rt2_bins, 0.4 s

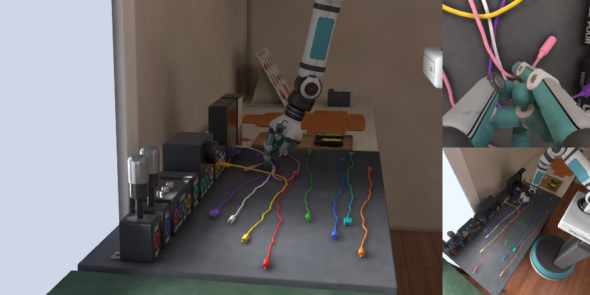R 599 -38 32, 42 6 -91, 40 -91 13, 15, tips 0 16 121, 9 -6 150, 4 9 150, 16 -13 99, 23 8 77. Base. Camera 359 1984 519, 19 -96 -21, -98 -19 0

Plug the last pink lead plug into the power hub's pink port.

0 109 111 134 127 127 143 222 128 128 128 128 128 128 128 128 128 128 128 128 128 128 128 128 128 128
